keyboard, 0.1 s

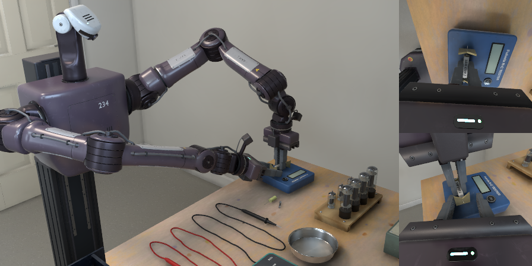R 216 662 1270, 85 36 39, 41 0 -91, 43. L 242 658 1297, 1 100 -2, 63 -2 -78, 9. Camera 708, -1 38 92, 100 3 0

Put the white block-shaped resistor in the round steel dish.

L> k3 l3 x9
